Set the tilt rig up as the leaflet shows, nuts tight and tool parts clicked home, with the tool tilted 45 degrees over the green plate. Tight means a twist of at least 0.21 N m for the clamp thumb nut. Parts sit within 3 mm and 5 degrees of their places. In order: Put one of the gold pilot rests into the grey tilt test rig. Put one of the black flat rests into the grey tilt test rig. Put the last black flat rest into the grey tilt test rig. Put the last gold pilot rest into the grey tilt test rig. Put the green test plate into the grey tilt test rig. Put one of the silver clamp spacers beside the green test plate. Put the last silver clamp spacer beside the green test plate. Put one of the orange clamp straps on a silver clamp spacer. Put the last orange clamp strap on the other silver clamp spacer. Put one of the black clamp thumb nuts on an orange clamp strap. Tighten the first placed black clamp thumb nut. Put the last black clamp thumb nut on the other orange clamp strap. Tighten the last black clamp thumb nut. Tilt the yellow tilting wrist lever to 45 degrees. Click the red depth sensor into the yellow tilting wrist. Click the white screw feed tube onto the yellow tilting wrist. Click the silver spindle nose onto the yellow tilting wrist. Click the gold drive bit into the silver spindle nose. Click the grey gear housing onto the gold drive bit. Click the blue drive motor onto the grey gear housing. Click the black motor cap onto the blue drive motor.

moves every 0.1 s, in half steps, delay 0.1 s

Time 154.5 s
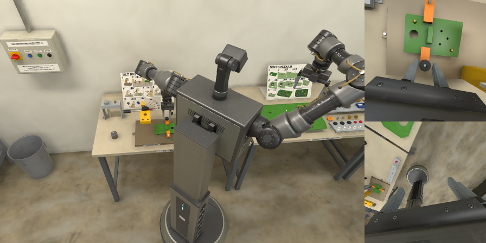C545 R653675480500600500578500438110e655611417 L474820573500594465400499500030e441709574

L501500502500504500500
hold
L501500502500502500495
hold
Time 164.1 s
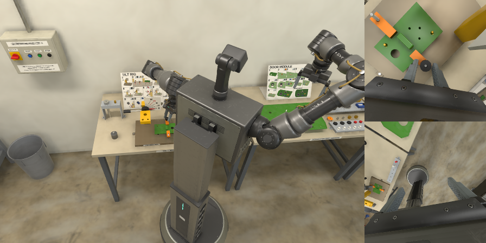C545 R653675480500600500578500438110e655611417 L474820573478594473422500563036e448712578

L500500497500382500488
L500498500500418500500
L500498500500472500500
L500500500500532500500
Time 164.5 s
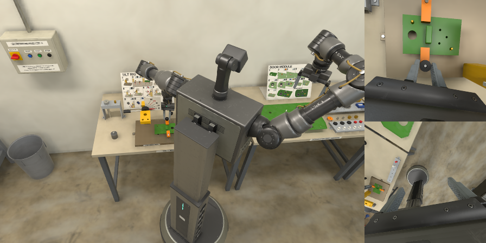C545 R653675480500600500578500438110e655611417 L475820573500594465400500500027e441710574

L500500500500582500500
L500500500500610500495
L501500502499616498500
L500500503499618498500e539506520
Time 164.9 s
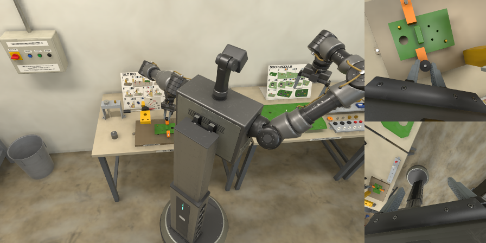C545 R654675481500600500578500438110e655611417 L474820573480594471416499555027e449713578

L500500503499620498500
L500500503499618498500
L501500502499618498500
L503500503499618498500
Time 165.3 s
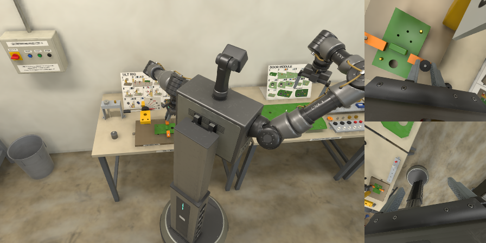C545 R654675480500600500578500438110e655611417 L474820574466594496486500599027e454714579

L503500503499618498500
L504500502500610500500
L504500502500598500500e463480486
L503500500498586501514
